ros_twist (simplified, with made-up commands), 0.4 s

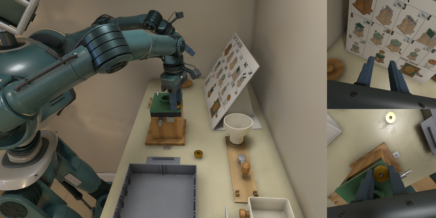R 491 15 162, 0 -1 -100, -52 -85 1, 29. L 595 302 246, 71 6 -70, 9 -100 1, 29. Base. Camera 420 -754 618, 3 85 -52, 99 -8 -8

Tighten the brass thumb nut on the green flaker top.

right_twist: {linear: {x: -0.001, y: 0.000, z: 0.000}, angular: {x: -0.01, y: -0.03, z: -1.98}}
right_gripper: {position: 0.000}
left_twist: {linear: {x: 0.000, y: 0.000, z: 0.000}, angular: {x: 0.00, y: 0.00, z: 0.00}}
left_gripper: {position: 0.029}
cmd_vel: {linear: {x: 0.000, y: 0.000}, angular: {z: 0.000}}
